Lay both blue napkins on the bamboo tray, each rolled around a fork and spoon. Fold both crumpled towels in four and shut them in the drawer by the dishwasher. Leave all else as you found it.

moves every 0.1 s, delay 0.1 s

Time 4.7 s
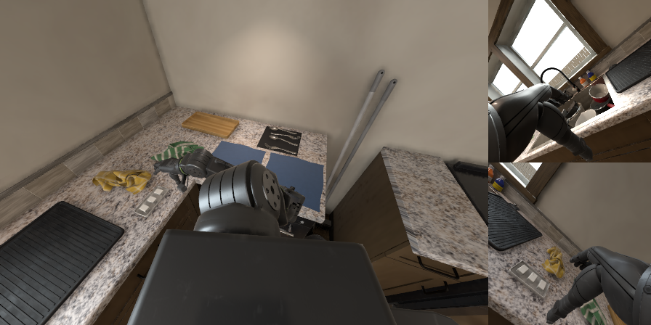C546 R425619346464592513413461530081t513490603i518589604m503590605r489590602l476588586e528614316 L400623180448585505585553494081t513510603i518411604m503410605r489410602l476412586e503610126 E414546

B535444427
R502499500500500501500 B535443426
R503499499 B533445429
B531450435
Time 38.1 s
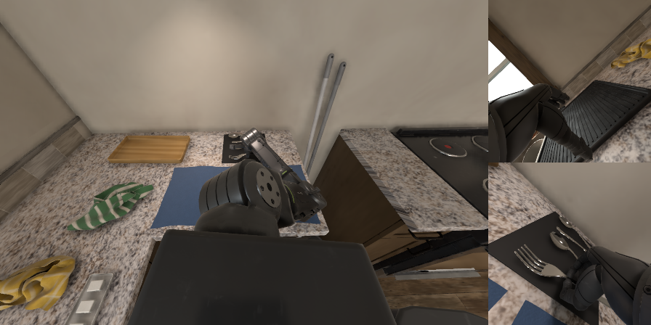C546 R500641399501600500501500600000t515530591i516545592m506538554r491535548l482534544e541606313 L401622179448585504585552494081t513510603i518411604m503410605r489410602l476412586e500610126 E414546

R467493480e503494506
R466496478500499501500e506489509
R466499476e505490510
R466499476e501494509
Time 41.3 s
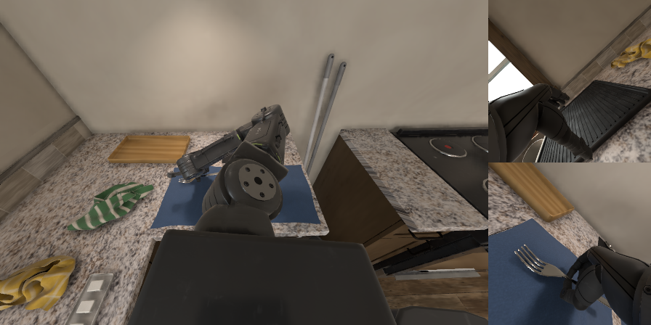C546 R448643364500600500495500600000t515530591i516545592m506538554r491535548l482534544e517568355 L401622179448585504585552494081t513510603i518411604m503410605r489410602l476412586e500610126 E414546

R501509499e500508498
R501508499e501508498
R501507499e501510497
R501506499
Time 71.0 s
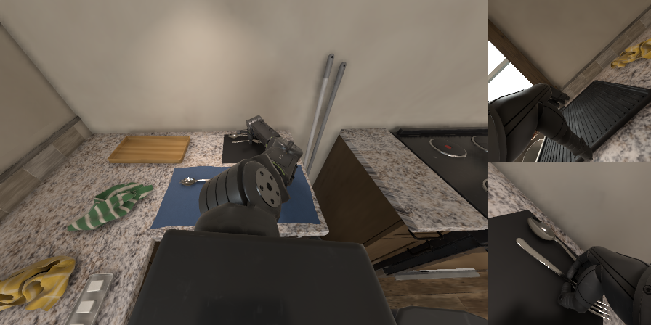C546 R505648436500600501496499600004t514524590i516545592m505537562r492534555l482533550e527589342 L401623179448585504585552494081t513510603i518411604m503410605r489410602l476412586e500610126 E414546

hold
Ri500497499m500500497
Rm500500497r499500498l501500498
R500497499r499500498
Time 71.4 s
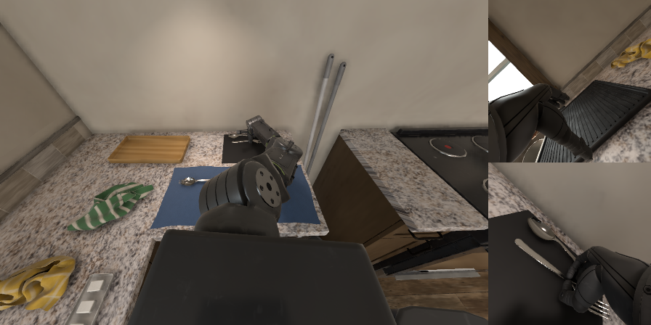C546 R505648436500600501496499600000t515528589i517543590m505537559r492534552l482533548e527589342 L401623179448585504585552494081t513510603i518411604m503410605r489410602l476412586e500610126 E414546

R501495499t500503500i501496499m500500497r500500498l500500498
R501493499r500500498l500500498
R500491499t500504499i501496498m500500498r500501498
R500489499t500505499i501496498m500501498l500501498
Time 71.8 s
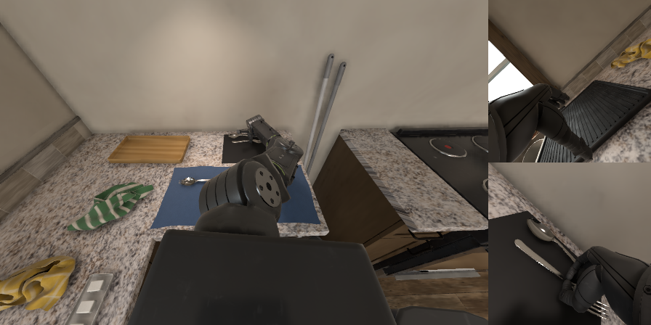C546 R505647436500600501496499600000t515528590i517542591m506537556r492534550l482533546e528588342 L401623179448585504585552494081t513510603i518411604m503410605r489410602l476412586e500610126 E414546

R500488498t500505498
R500488499r500501499
R500489499
R501490499
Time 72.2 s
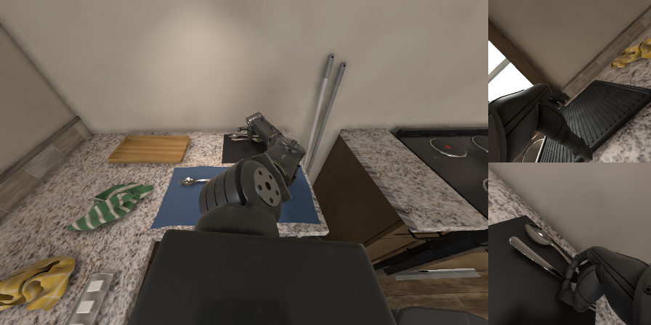C546 R505644436500600501496499600000t515528591i518542591m506538554r492535549l482534544e529587342 L401623179448585504585552494081t513510603i518411604m503410605r489410602l476412586e500610126 E414546

R500490499
R500492499
R500494499
hold
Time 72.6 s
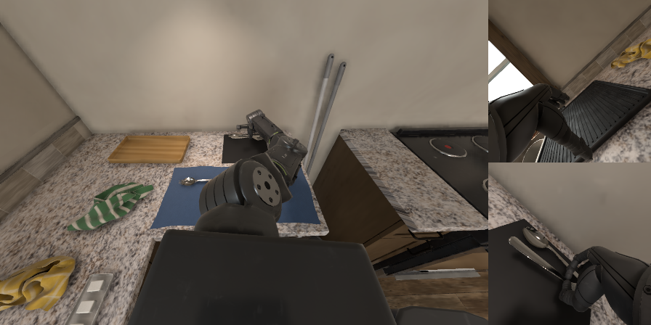C546 R505641436500600501496499600000t515528591i518542591m506538554r492535548l482534544e530586342 L401623179448585504585552494081t513510603i518411604m503410605r489410602l476412586e500610126 E414546

hold
hold
R502495493
R504491487
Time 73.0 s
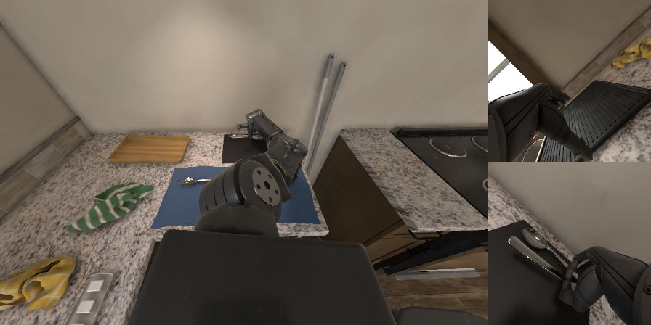C546 R505640436500600501496499600000t515528591i518542591m506538554r492535548l482534544e530586342 L401623179448585504585552494081t513510603i518411604m503410605r489410602l476412586e500610126 E414546

R508489477e522508481
R511490470e526511475
R514494464e530508472
R514497462
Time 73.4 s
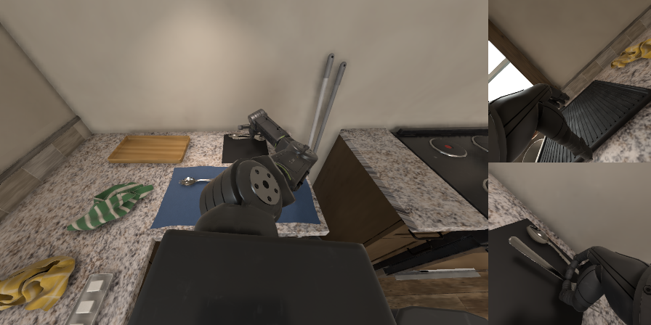C546 R508637429500600501496499600000t515528591i518542591m506538554r492535548l482534544e537588337 L401622178448585504585552494081t513510603i518411604m503410605r489410602l476412586e500609126 E414546

R515499461
R514500461
R514500461
R515501460t501505498
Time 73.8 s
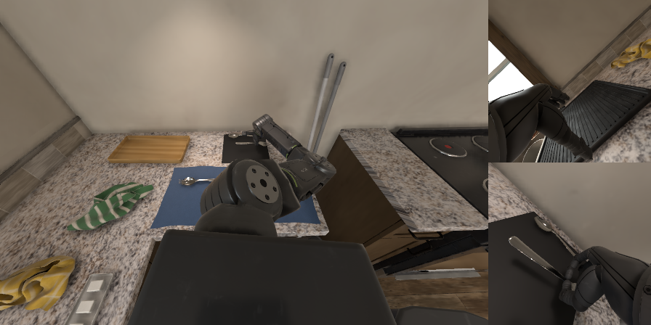C546 R513637416500600501496499600000t515528591i518542591m506538554r492535548l482534544e546590326 L401622179448585504585552494081t513510603i518411604m503410605r489410602l476412586e500610126 E414546

R515500460
R516500459
R515500460
R515501460
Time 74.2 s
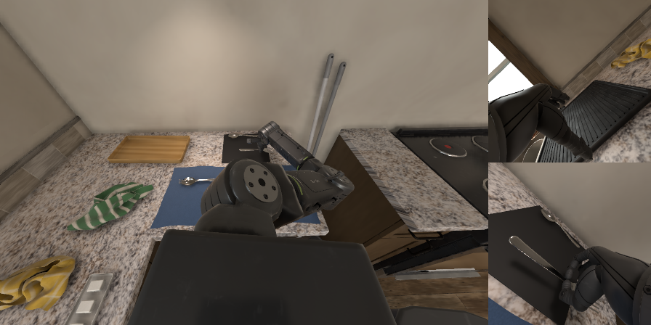C546 R518637403500600501496499600000t515528591i518542591m506538554r492535548l482534544e554591315 L401622179448585504585552494081t513510603i518411604m503410605r489410602l476412586e500610126 E414546

R515502460e517496463
R515502460
R515502461
R515502462
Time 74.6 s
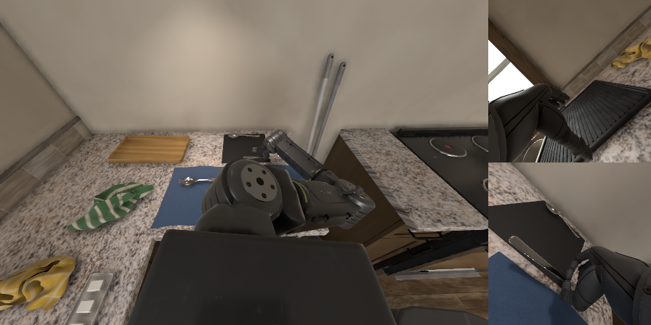C546 R523637390500600501496499600000t515528591i518542591m506538554r492535548l482534544e559591302 L401622179448585504585553494081t513510603i518411604m503410605r489410602l476412586e500610126 E414546

R515505463
R515508464499500500500
R514511466t502506497i499496498
R512511470e506491471
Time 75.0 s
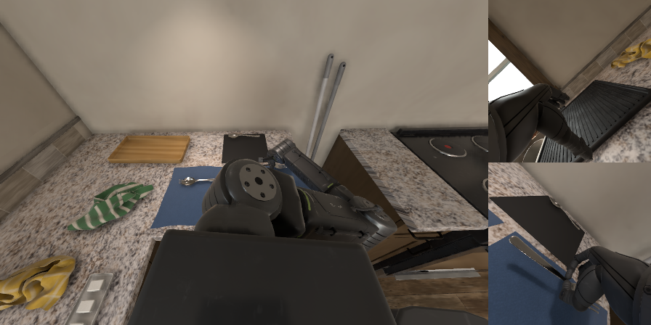C546 R528639378500600501496499600000t515528591i518542591m506538554r492535548l482534544e562590289 L401622179448585504585553494081t513510603i518411604m503410605r489410602l476412586e500610127 E414546

R509510476e507488479
R507508483499500500500e506488487
R504505490
hold
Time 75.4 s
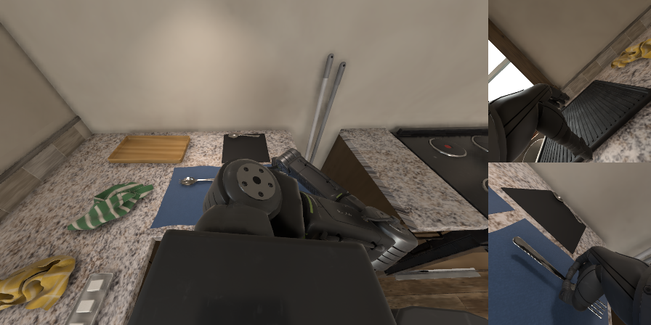C546 R531642371500600501496499600000t516528591i517542591m506538554r492535548l482534544e564587281 L401622179448585504585553494081t513510603i518411604m503410605r489410602l476412586e500610127 E414546

hold
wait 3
R499501500
R499503500
R499505501
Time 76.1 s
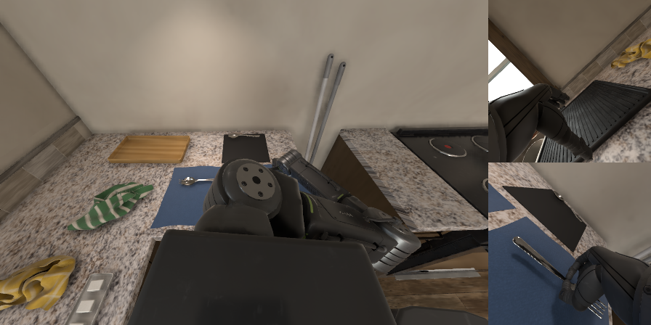C546 R532643370500600500496500600000t516528591i517542591m506538554r492535548l482534544e565586280 L401622179448585504585553494081t513510603i518411604m503410605r489410602l476412586e500610127 E414546

R499506501t500506497i500497499e501499503
R499507501e501498503
R499507500e501498503
R500507500e500499502
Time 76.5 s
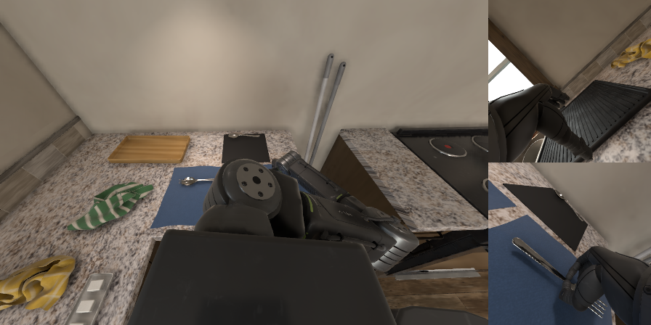C546 R531645370500600500496500600000t515528591i516542591m506538554r492535548l482534544e565586280 L401622179448585504585552494081t513510603i518411604m503410605r489410602l476412586e500610126 E414546

R499507500
R499505500
R499504500
hold
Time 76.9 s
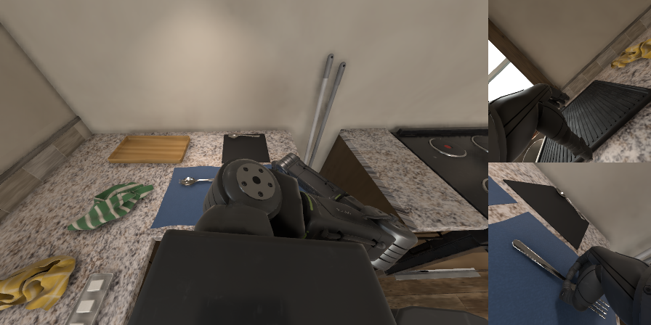C546 R531647370500600500496500600000t515528591i516542591m506538554r492535548l482534544e564587281 L401622179448585504585553494081t513510603i518411604m503410605r489410602l476412586e500610127 E414546

R500501500
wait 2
Rt500503498i500499499
Rt499500500i500499500
Rt500499500i500501500
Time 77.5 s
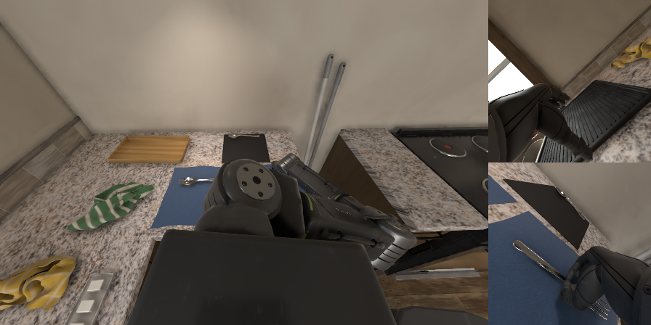C546 R531648370500600500496500600000t515528591i516542591m506538554r492535548l482534544e564587281 L401623179448585504585553494081t513510603i518411604m503410605r489410602l476412586e500610127 E414546

Rt500498500i500502501
Rt500497500i499503501
Rt500496500i499503501
Rt500492501i499511500m500500502r500499502l500499502
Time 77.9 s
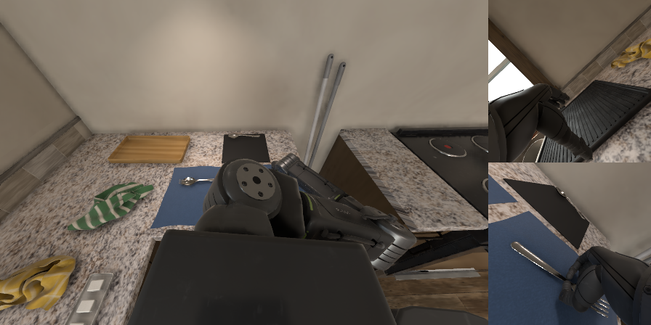C546 R531648370500600500496500600001t515527591i516544592m506538554r492535548l482534544e564587281 L401623179448585504585553494081t513510603i518411604m503410605r489410602l476412586e500610127 E414546

Rt500495500m500498504r500498503l500499503
Rt500499499m500498504r500499505
Rt500503499m500500505
Rm500501505r500500503l500500501
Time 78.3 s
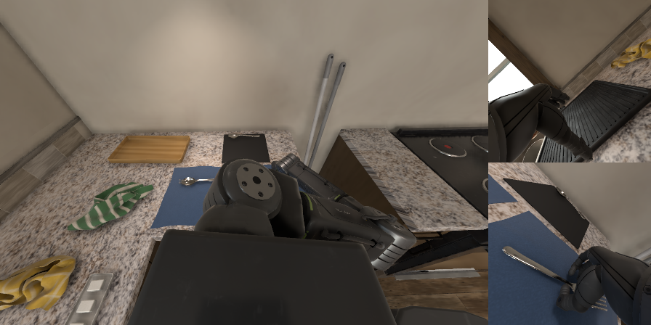C546 R531648370500600500496500600011t515521591i515554592m506536557r492534551l482533546e564587281 L401622179448585504585553494081t513510603i518411604m503410605r489410602l476412586e500610127 E414546

Rl500500501
Rr500500502
Rl501500501
Rl501500501
Rl500500501
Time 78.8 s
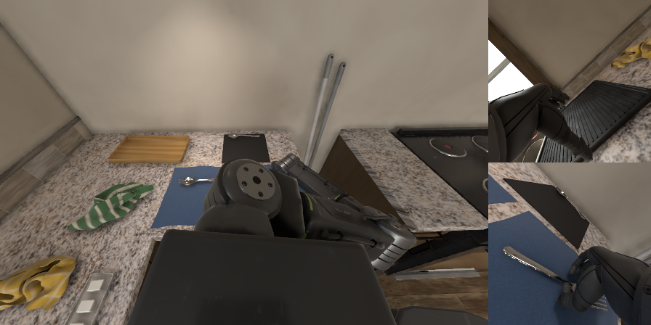C546 R531648370500600500496500600009t515524590i515555592m506537562r492534555l482533548e564587281 L401622179448585504585553494081t513510603i518411604m503410605r489410602l476412586e500610127 E414546

Rl500500501
Rl500500501
hold
R499500501l500500501
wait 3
R499490500
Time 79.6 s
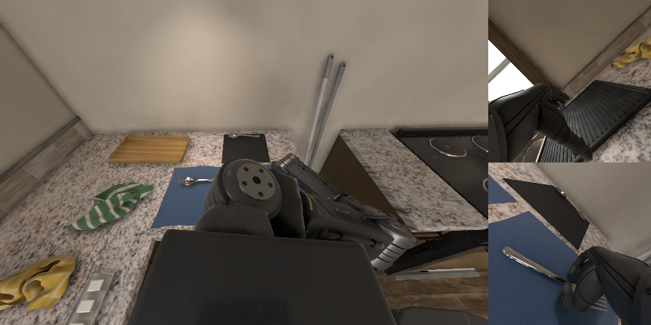C546 R531648370500600500496500600009t515524590i515555592m506537562r492534555l482533550e564587281 L401622179448585504585553494081t513510603i518411604m503410605r489410602l476412586e500610127 E414546

R498481502e502497500
R495476508e499503504
R492478516e494512511
R487482528e487522523
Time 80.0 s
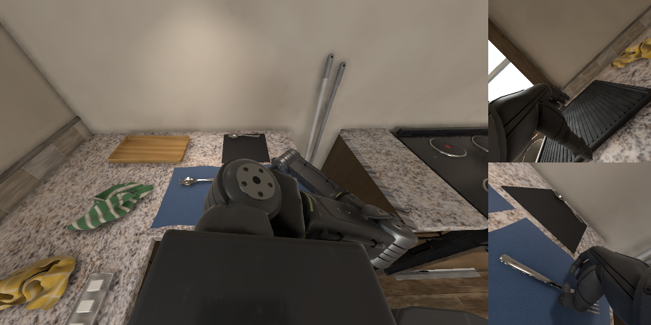C546 R531642372500600500496500600009t515524590i515555592m506537562r492534555l482533550e565586282 L401622179448585504585553494081t513510603i518411604m503410605r489410602l476412586e500610127 E414546

R483486540e480530535
R480490550e476530547
R477492556e475523554
R476494557e470521555
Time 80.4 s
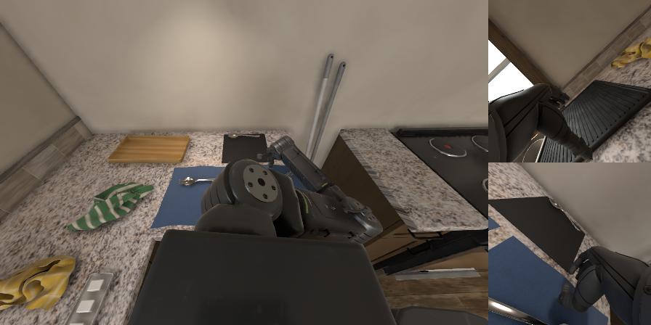C546 R525638385500600500496500600009t515524590i515555592m506537562r492534555l482533550e559595291 L401622179448585504585552494081t513510603i518411604m503410605r489410602l476412586e500609127 E414546

R475496556e469515554
R475498552e470509550
R476498549
R476499547502500500500
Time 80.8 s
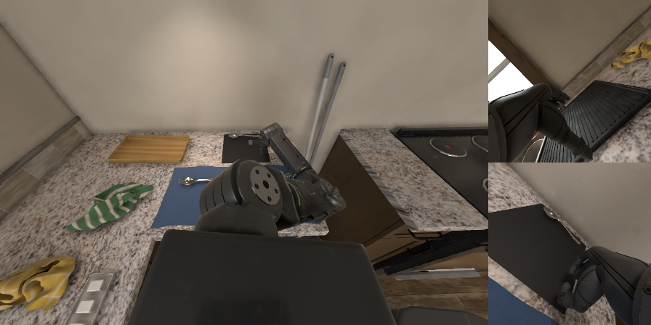C546 R517637403500600499496501600009t515524590i515555592m506537562r492534555l482533550e550600309 L401622179448585504585553494081t513510603i518411604m503410605r489410602l476412586e500610126 E414546

R476500546503500500500
R474501546504500500500
R474501545504499500500
R473502545504499500500
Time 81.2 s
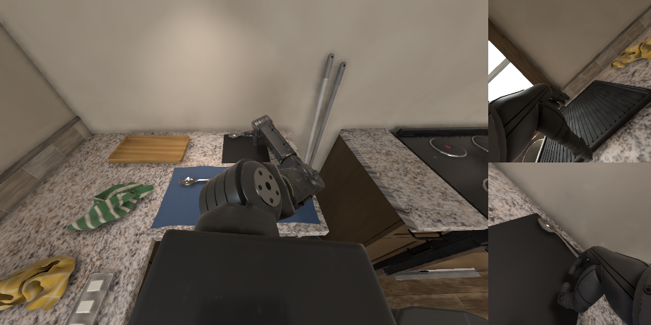C546 R509637419499600501496499600009t515524590i515555592m506537562r492534555l482533550e541599324 L401622179448585504585553494081t513510603i518411604m503410605r489410602l476412586e500610126 E414546

R473503544505499499500
R471504544505500500500
R471505543506499500500
R473505540506499500500
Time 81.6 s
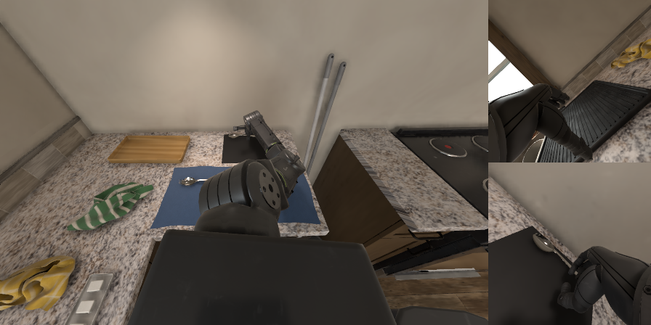C546 R500638434499600505495495600009t515524590i515555592m506537562r492534555l482533550e529596336 L401622179448585504585552494081t513510603i518411604m503410605r489410602l476412586e500609126 E414546

R476505535506499500500
R481504528
R486503520504500500500
R492502511
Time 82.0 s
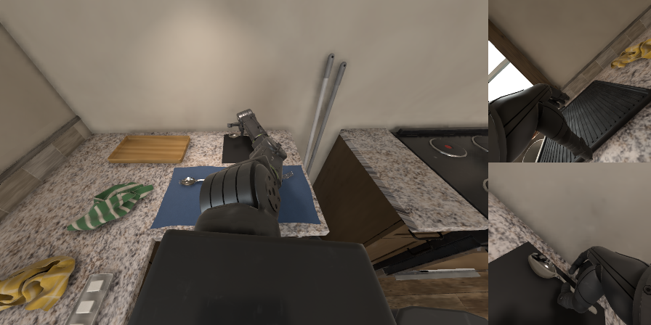C546 R492640445499600510493490599009t515524590i515555592m506537562r492534555l482533550e516591345 L401622178448585504585552494081t513510603i518411604m503410605r489410602l476412586e500609126 E414546

hold
hold
hold
hold
hold
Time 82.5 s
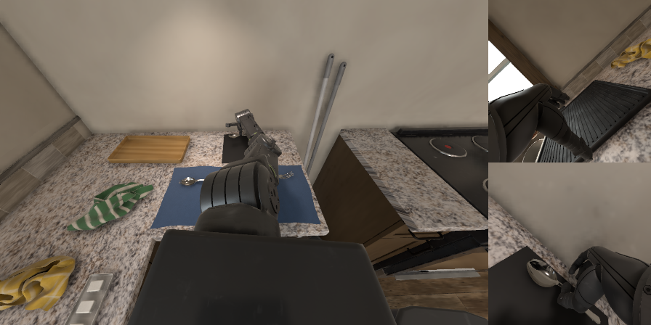C546 R491641448499599512493488599009t515524590i515555592m506537562r492534555l482533550e512590348 L401622178448585504585552494081t513510603i518411604m503410605r489410602l476412586e500609126 E414546

R501498499
R501498498
hold
R501499498
hold
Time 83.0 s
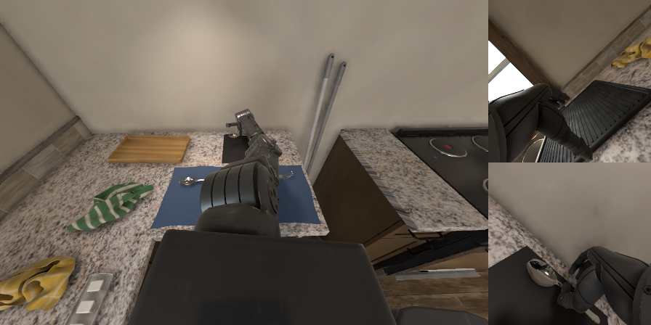C546 R491641447499599512493488599009t515524590i515555592m506537562r492534555l482533550e512590347 L401622179448585504585552494081t513510603i518411604m503410605r489410602l476412586e500609126 E414546

hold
R500501499500501500500
R500503498500502500500
R499507498500502499500
R500510497500502499500
R500510498
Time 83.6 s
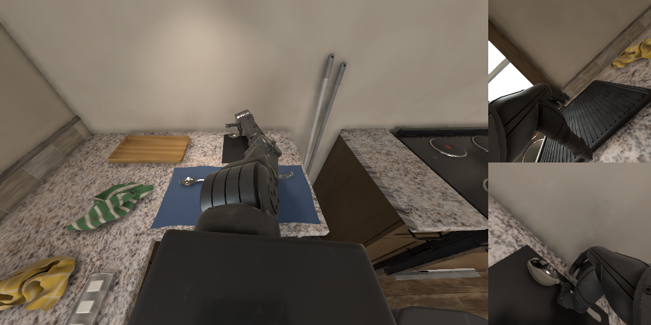C546 R491642447499599512495488599009t515524590i515555592m506537562r492534555l482533550e512590347 L401622179448585504585552494081t513510603i518411604m503410605r489410602l476412586e500609126 E414546

R500510498500501500500
R500508499500501500500
R500505499
R500502499
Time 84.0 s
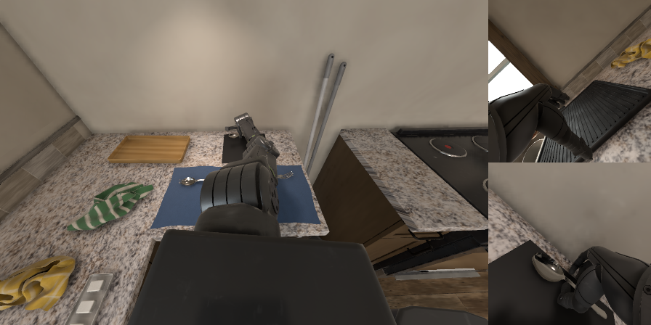C546 R491646447500599512496488599009t515524590i515555592m506537562r492534555l482533550e510591347 L401622179448585504585552494081t513510603i518411604m503410605r489410602l476412586e500609126 E414546

hold
hold
hold
Rt500503500i500497500
Rt500505500i500495500
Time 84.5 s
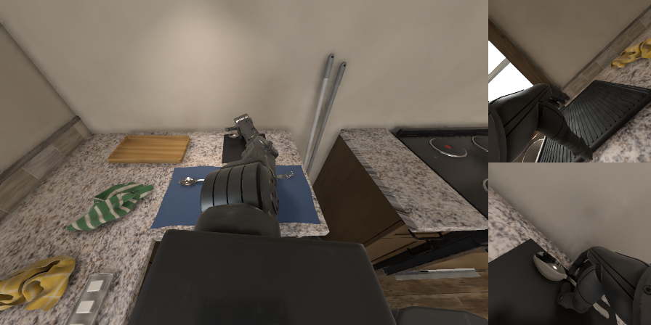C546 R491646447500599512497488599009t515524590i515555592m506537562r492534555l482533550e510591347 L401622179448585504585552494081t513510603i518411604m503410605r489410602l476412586e500609126 E414546

Ri500495500
Ri501495500
Ri501495500
Rt500501500i501495500
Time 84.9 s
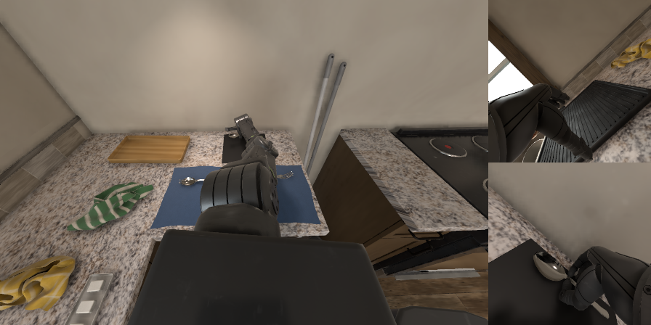C546 R491646447500599512497488599002t515529590i515549592m506537562r492534555l482533550e510591347 L401622179448585504585552494081t513510603i518411604m503410605r489410602l476412586e500609126 E414546

Rt500502500i501495499
Rt500501500i500499499
Rt500502498i500498498
Rt500504498i500496498m500500497r500500497l501500498
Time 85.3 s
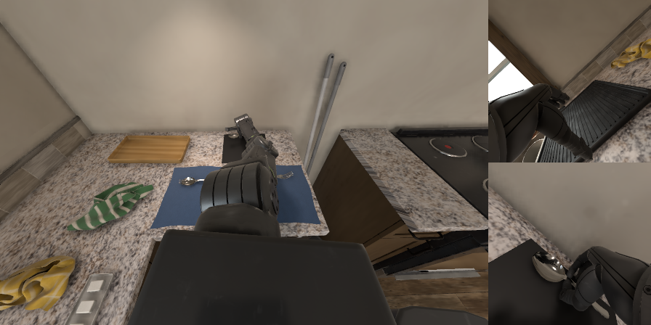C546 R491646447500599512497488599000t515529591i516546592m506537562r492534555l482533550e510591347 L401622179448585504585552494081t513510603i518411604m503410605r489410602l476412586e500609126 E414546

hold
hold
Rt501504498i501496498m500500497r500500498l500500498
Rr500500498
Rm500500497r500500498l500500498
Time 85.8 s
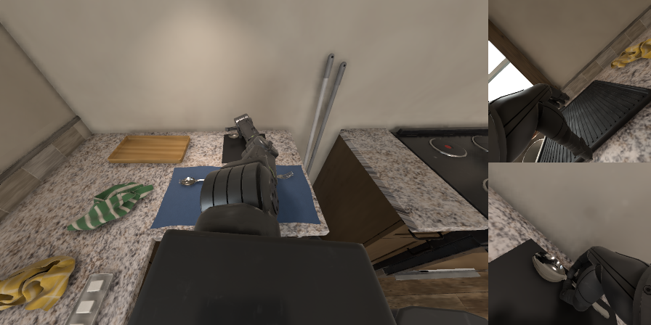C546 R491646447500599512497488599000t514530590i516544592m506537559r492534552l482533548e510591347 L401622179448585504585552494081t513510603i518411604m503410605r489410602l476412586e500609126 E414546

hold
Rt500504499m500500497r500500498l500501498
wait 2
R501498499
R501496499r500501499
